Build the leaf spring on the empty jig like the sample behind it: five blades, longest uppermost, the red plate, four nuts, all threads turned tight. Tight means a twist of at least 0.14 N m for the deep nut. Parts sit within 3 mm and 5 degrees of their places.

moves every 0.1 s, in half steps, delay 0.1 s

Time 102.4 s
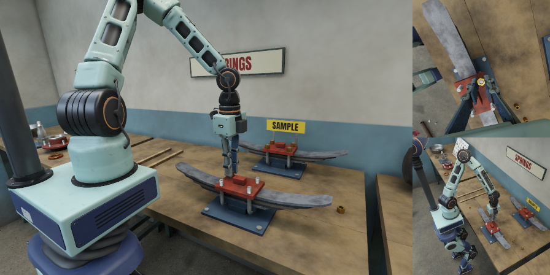C516 R514570410500600500572500569018e452439417

R500500500500608500500e480534551
R500500500497610501500
R500500500497610501500
R500500500498608499500
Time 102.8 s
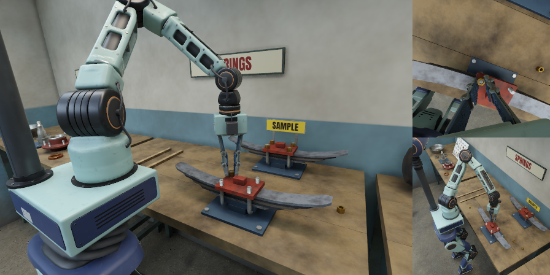C516 R514571410500600500600500493018e448446427

R500500500498610499500
R500500500498612499500
R500500500498608499500e486546543
R500500500498610499500
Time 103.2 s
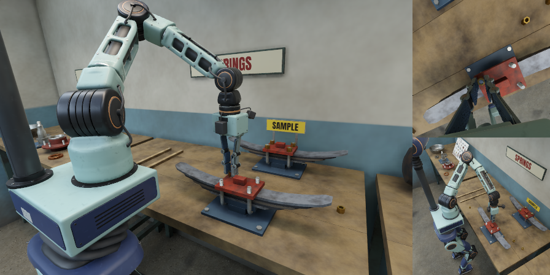C516 R514571410500600500562500422018e444454436

R500500500498586499500
R500500500498540499500
hold
hold
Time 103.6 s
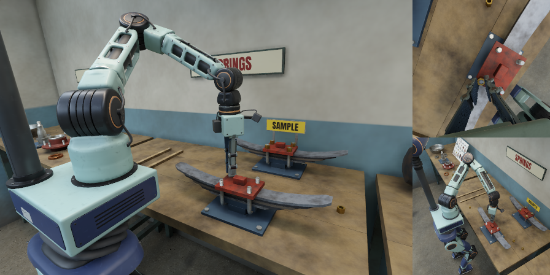C516 R514571410500600500518500402018e443461442

R500500500500500500512
hold
hold
hold
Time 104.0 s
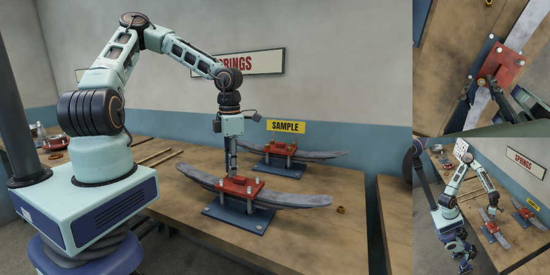C516 R514571410500600500517500402031e443460442

R500500500500492500500
R500500500500454500500
R501500498500412500500e507472476
R500500500500392500500
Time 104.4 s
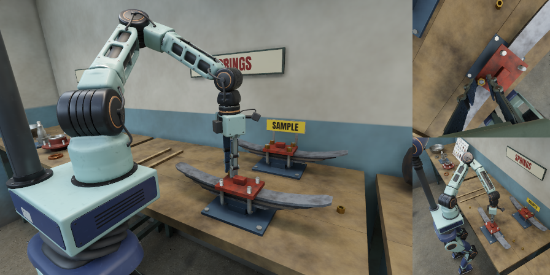C516 R514571410500600500541500409031e443459441

R500500500500392500500
R500500500500390500500
R500500500500390500500
R500500500500390500500
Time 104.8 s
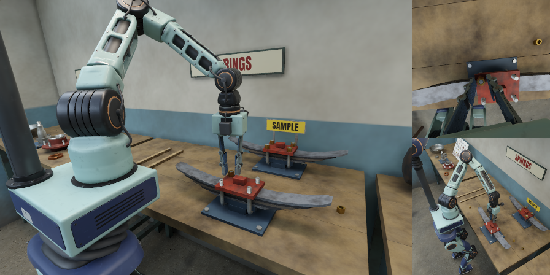C516 R514571410500600500595500468031e446450433

R500500500500390500500e516468458
R500498500500392500500
R499498502499390502500
R498500499499388502500
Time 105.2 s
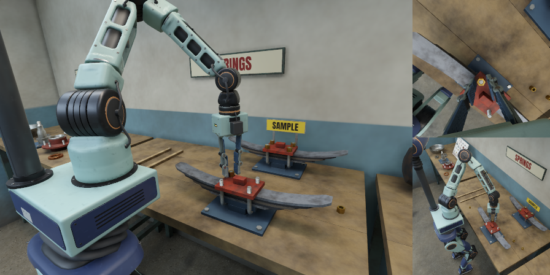C516 R514571410500600500587500549031e449443423

R500500500502388501500
R500500500502392501500e517480461
R500500500500392500500
R499500502500390500500
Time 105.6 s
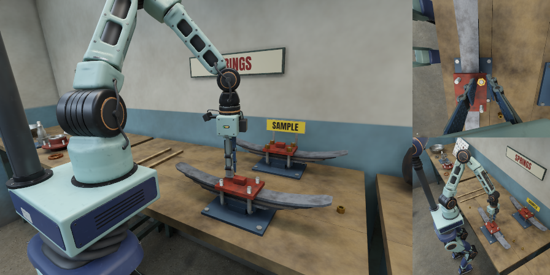C516 R514571410500600500521500598031e453437413

R500500500502392501500
R501500498502392501500
R500500500500392500500
R500500500500390500500e509494477
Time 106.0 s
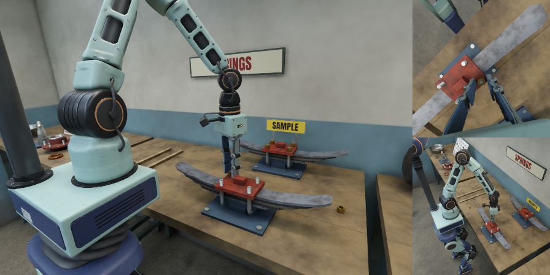C516 R514571410500600500442500582031e457434405

R500498500500388500500
R500500500500392500500
R500500500500390500500
R500500500502392501500
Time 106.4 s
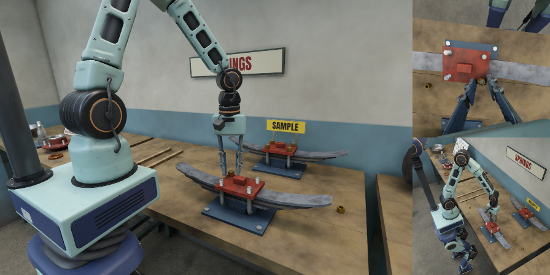C516 R514571410500600500401500511031e460433399

R500500500502390501500
R500500500500392500500
R499500502500388500500
R500500500500390500500
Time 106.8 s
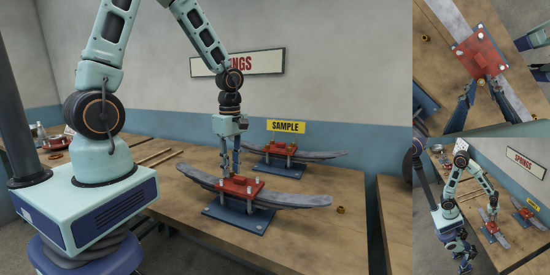C516 R514571410500600500425500433031e463432393

R501500498502390501500e507498485
R500500500502392501500
R499500502500398500500
R500498500500438500500
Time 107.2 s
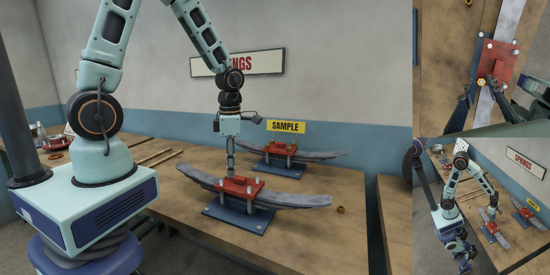C516 R514571410500600500490500401031e465431390

hold
R500500500500496500500
R500502500500500500500
R500502500500502500470
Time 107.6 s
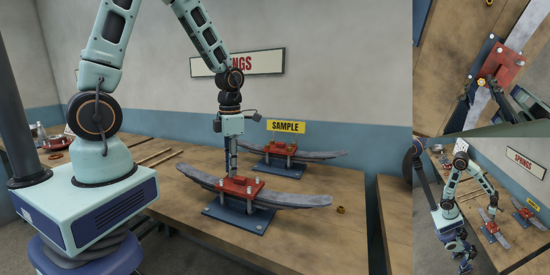C516 R514570410500600500518500402031e465431388

R500500500
hold
hold
hold
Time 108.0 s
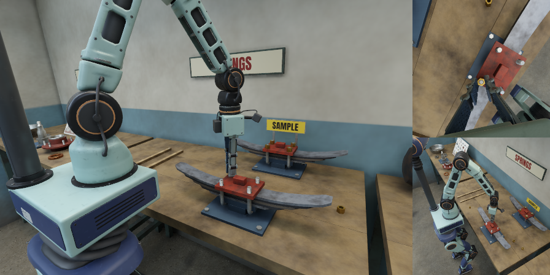C516 R514571410500600500517500401019e465431388

hold
R500500500500506500500
R500500500500546500500
R500500500500588500500
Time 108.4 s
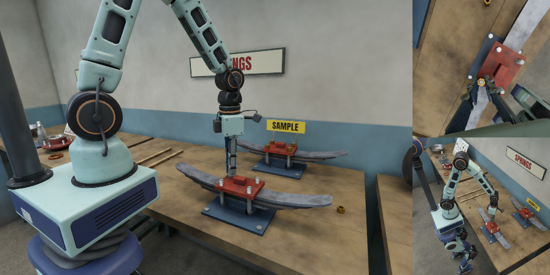C516 R514571410500600500511500401018e465431388

R500500500500606500500
R500500500498608499500
R500500500498612499500
R500500500498610499500
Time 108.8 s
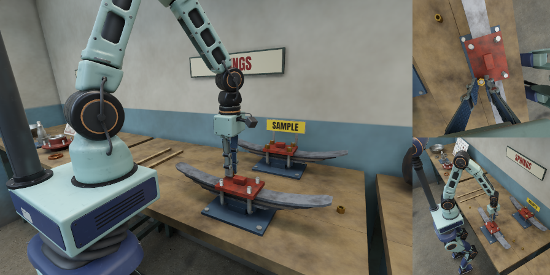C516 R514571410500600500436500423018e463432392

R500500500498608499500
R500500500498610499500
R500500500500612500500
R500500500500612500500
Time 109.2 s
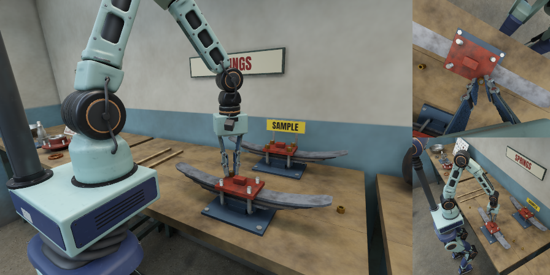C516 R514571410500600500400500496018e461432396

R500500500497608501500
R500500500497610501500
R498500499500608500500e485508533
R498500499500610500500
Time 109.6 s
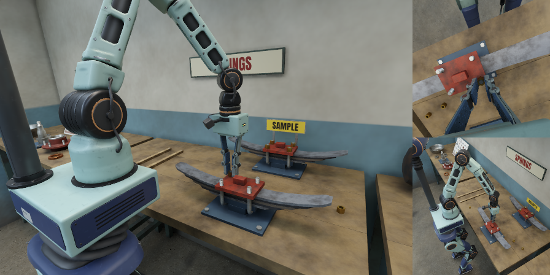C516 R514571410500600500423500564018e459433401

R498500499498610499500
R498500499498612499500
R498500499498610499500
R498500499497610501500
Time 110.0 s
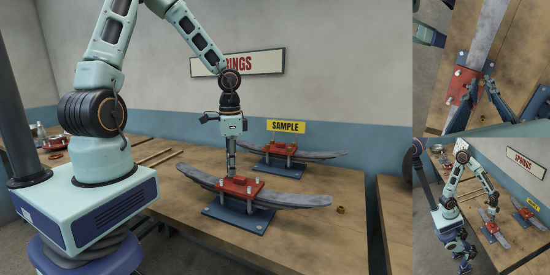C516 R514571410500600501496499600018e456435408

R500500500497610501500
R500500500498608499500e480524549
R498500499498608499500
R500500500498608499500
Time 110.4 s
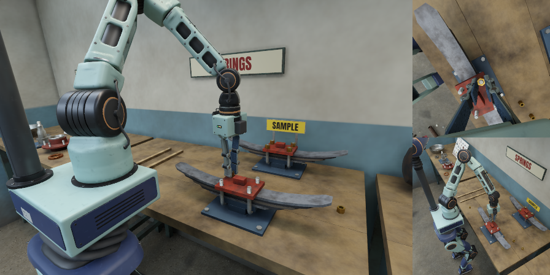C516 R514571410500600500579500562018e452439417

R500500500498610499500
R500500500498610499500
R500500500498608499500e480538551
R500500500500610500500
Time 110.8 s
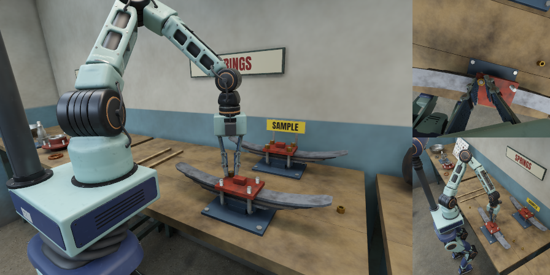C516 R514571410500600500599500483018e448445426

R500500500500610500500
R500500500498608499500e482546545
R500500500498610499500
R500500500498608499500
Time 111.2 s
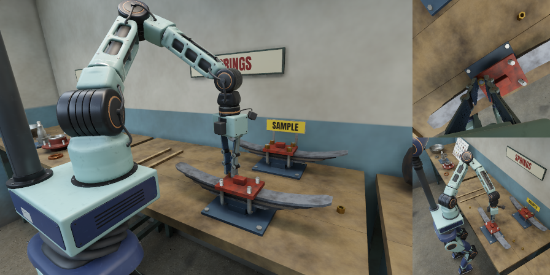C516 R514571410500600500553500415018e445454436

R500500500500584500500
R500500500500558500500
R500500500500532500500e494518513
hold
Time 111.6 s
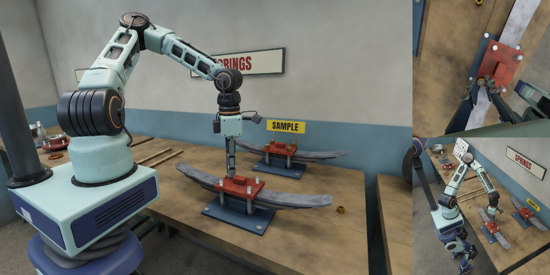C516 R514571410500600500501500400019e443461442

hold
hold
R500500500500502500515
hold
hold
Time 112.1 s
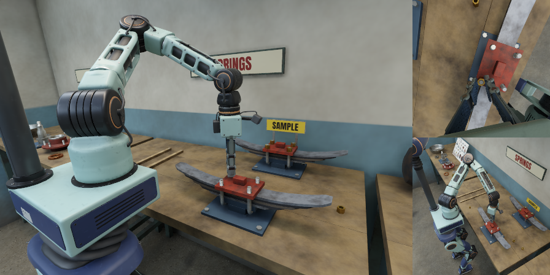C516 R514571410500600500499500400019e442462443

hold
hold
hold
R500498500
hold
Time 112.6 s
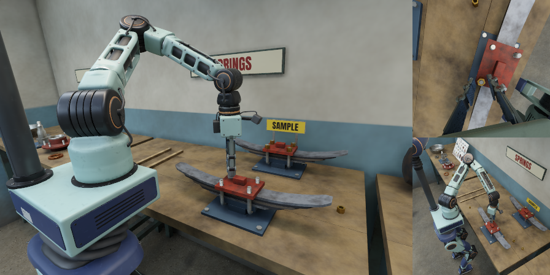C516 R514571410500600500499500400034e442462443

R500492500
R500482500
R498472503500494500500
R494468510500484500500
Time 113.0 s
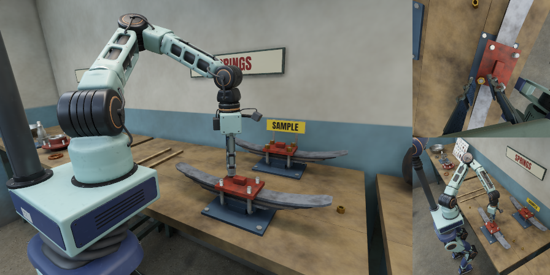C516 R514568410500600500499500400034e441461443

R481472523499462502500
R468474541499434502500
R453478553500414500500
R441484558500406500500
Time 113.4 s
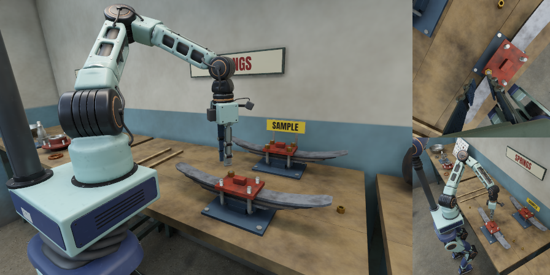C516 R509562417500600500536500407034e434455438

R428488559500402500500
R421492557500404500500e432462447
R414496555501402503500e438464443
R408500551501402503500e447462433
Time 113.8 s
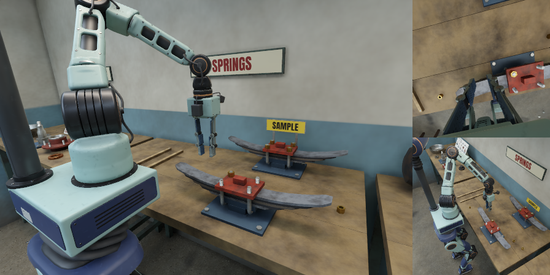C516 R492560430501600500590499456034e418446427

R402502545502404501500
R399506539500406500500
R397510533499406502500
R394516527499406502500
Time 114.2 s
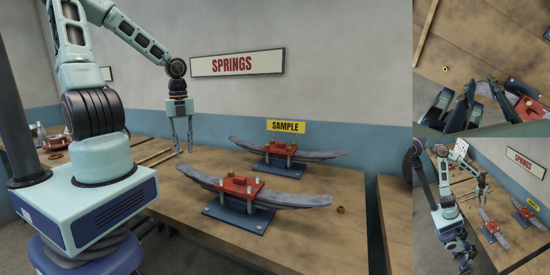C516 R471561439501600500596499528034e407438412

R394522517501406503500
R396530509501408503500
R400544502501410503500
R409558496501414503500
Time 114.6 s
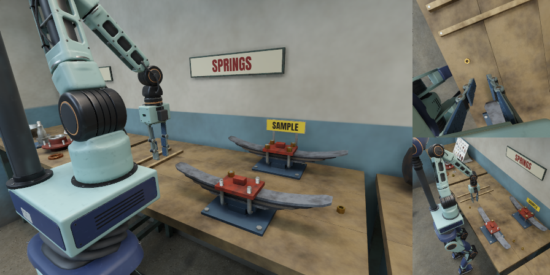C516 R447567443501600500554500584034e405433400

R428570491501430503500
R451578491501450503500
R474570493499470502500
R490550496500488500500
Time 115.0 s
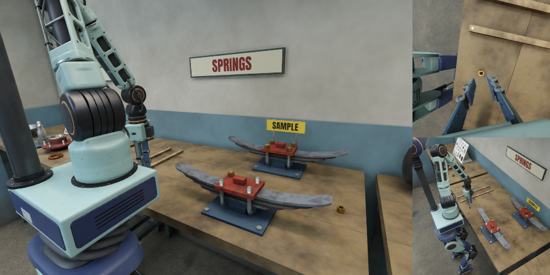C516 R433582441501600500509500600034e405435405

R498528499502498501500e503514530
hold
hold
R500500500
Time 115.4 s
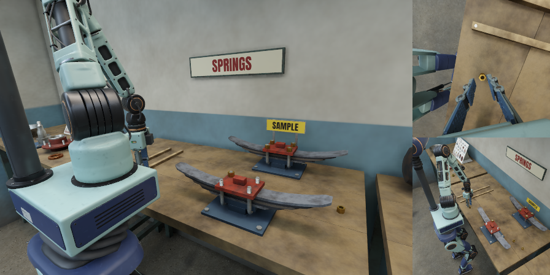C516 R432587441500600500506500600034e405439412

hold
hold
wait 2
R499500502500488500500
R501502503500474500500
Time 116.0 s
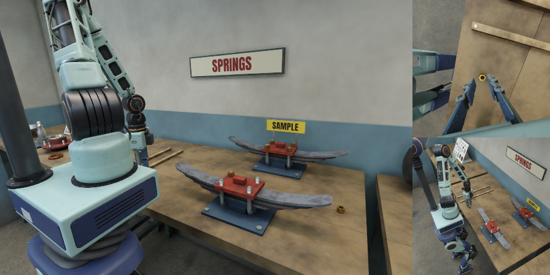C516 R432588441500600500505500600034e406439412

R501512506500464500500
R500522504500462500500
R499530502499474502500
R500534500
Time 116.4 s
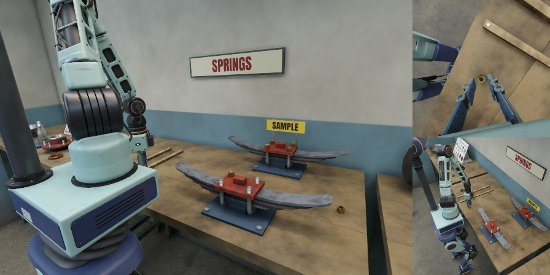C516 R432591442500600500480500598034e409440415

R502526501500498500500
R500516500
hold
hold
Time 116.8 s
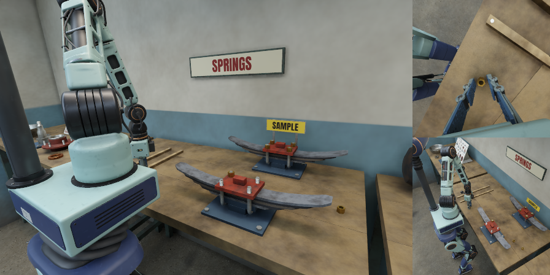C516 R432596442500600500477500597034e412443422

hold
R500500500
R500500500500500500467
hold
R500500500
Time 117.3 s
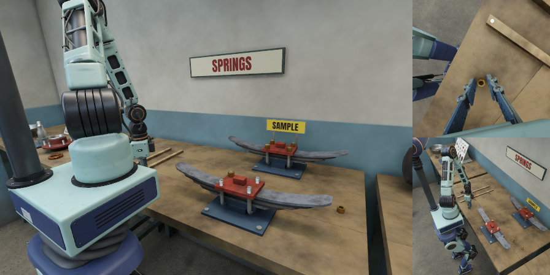C516 R432596442500600500477500597027e413443422

hold
hold
hold
R500498500
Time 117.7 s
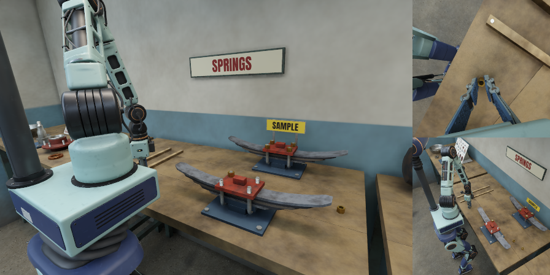C516 R432596442500600500477500597019e413443422

R500488500
R500472500
R503448502500496500500
R511428505500490500500
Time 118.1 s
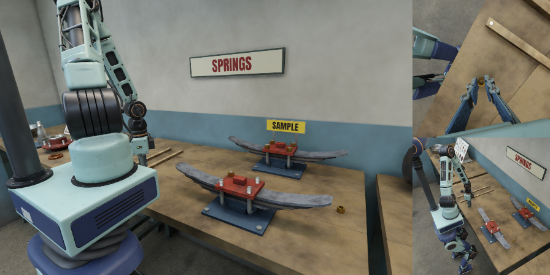C516 R432592442500600500477500597018e411441419

R529416506500476500500
R548414506500462500500
R568426504498450499500
R581438503498440499500e548476459
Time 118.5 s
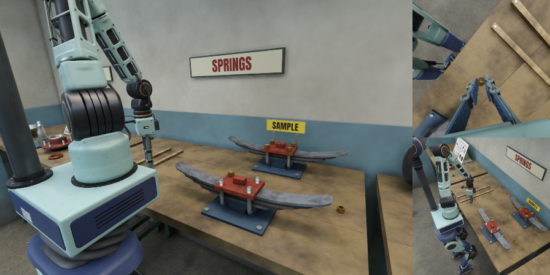C516 R440574443499600501456499590018e414432402

R591450497498436499500e550484472
R596460489498436499500e548488480
R600470482501438498500e544492485
R600476475501438498500
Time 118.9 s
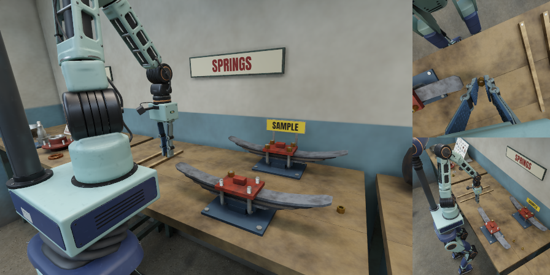C516 R460563441499600500420499560018e426427395

R597480468501440498500
R594484461498440499500
R594486454498440499500
R592490449499440497500
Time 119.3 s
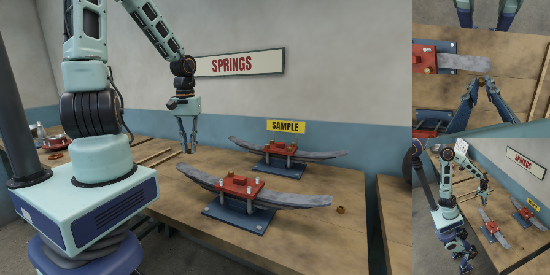C516 R482559433499600500402499518018e434426393

R588492441501438498500
R584494436500438500500
R577496435498438499500
R574496428499434497500e531504503
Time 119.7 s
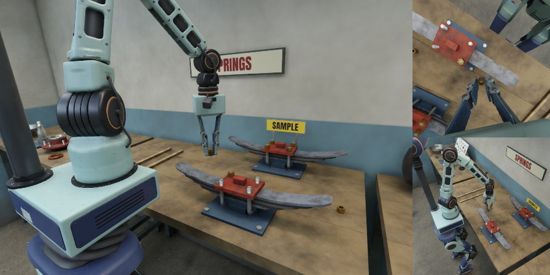C516 R501557420499600500404499472018e442427393

R568498424501430498500e532504498
R564502419501426498500
R557506415498422499500
R550508411498418499500
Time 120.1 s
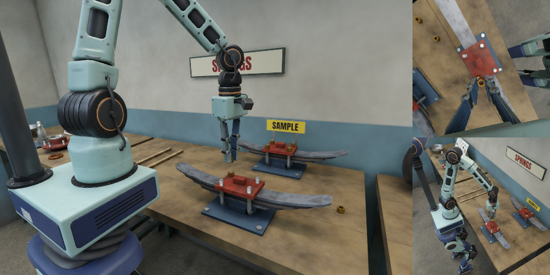C516 R515557403500600501432500427018e450428392

R537512420500422500500
R525516433501430498500
R513518456501450498500e526500462
R506516475498470499500e522498453
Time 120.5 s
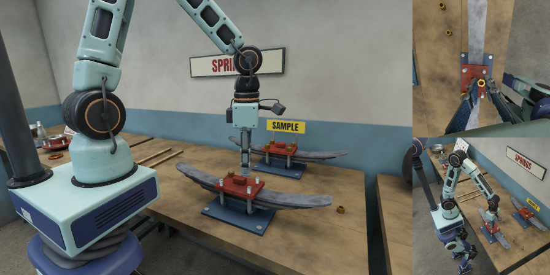C516 R522559388499600501475500403018e459429389

R502506489498488499500e510498469
hold
R499500502
hold
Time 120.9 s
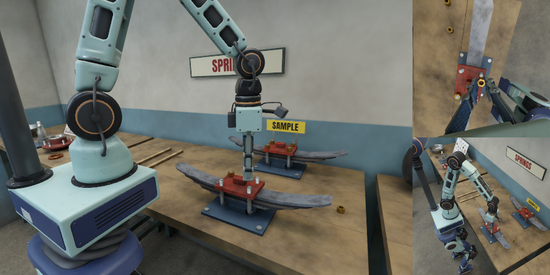C516 R523561384500600500489500401018e462429382

hold
hold
hold
R504508498
R508516498e519506495
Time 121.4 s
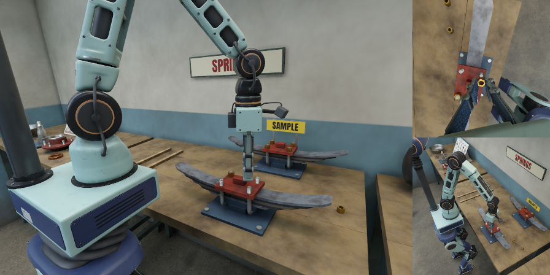C516 R523561384500600500488500401018e462429382

R508522498
R504524498
R500524500
R499522502
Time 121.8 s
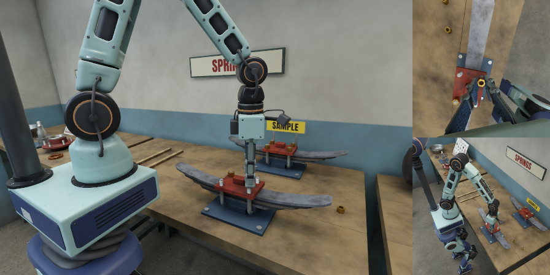C516 R524567384500600500488500401018e466430382

R498518499e513504494
R500514500
R500508500
hold
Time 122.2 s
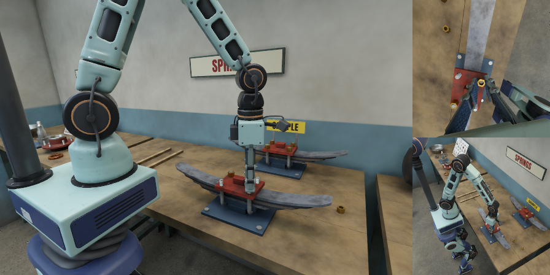C516 R524569384500600500488500401018e469432382

hold
R499506502500546500500e504502498
R499506502500592500500
R499506502500608500500
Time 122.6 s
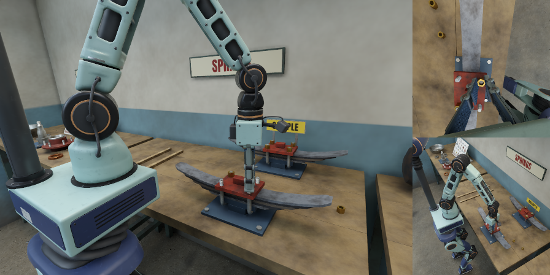C516 R524569384500600500466500406018e469432382

R499506502500612500500
R501506503500610500500
R501506503500612500500
R501506503500612500500
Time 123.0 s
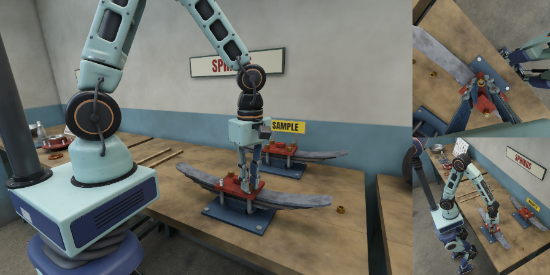C516 R524570383500600500407500463018e469432385

R501506503500610500500e499508537
R503506502497610501500
R503506502497612501500
R503506502500610500500
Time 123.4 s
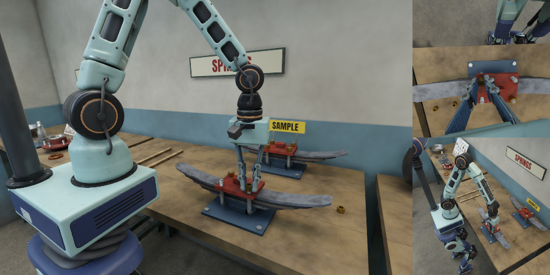C516 R524570383500600500406500535018e468433392

R503506502500614500500
R504504500498614499500
R504504500498612499500
R504504500498612499500e498520548
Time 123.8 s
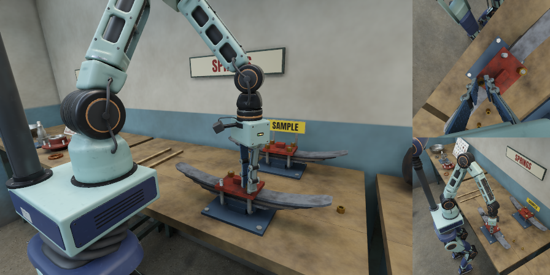C516 R524570384500600500472500596018e467435399

R506504499498612499500
R506504499498612499500
R506504499498612499500
R506504499498610499500e499532556
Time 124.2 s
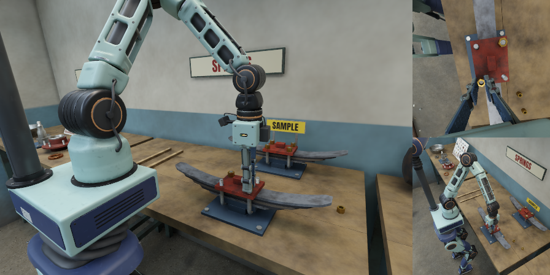C516 R524570384500600501553499585018e466439408

R507504497497612501500
R505504496497614501500
R505504496498612499500
R505502496498612499500
